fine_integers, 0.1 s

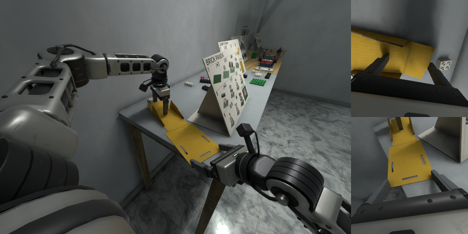R 374 125 18, 30 76 -57, 93 -36 0, 110. L 493 453 22, 6 13 -99, 34 93 14, 103. Base. Head 38 36. Camera 107 53 346, 64 50 -58, 61 -79 0
37400,12505,1775,-19808,-13565,-10335,10999,49345,45256,2244,5434,30537,2132,10294,0,0,0,6611,6202

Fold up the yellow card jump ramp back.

37517,12484,1108,-19954,-13660,-10175,11000,49472,45624,392,5502,30906,409,11000,-5,0,0,6604,6201
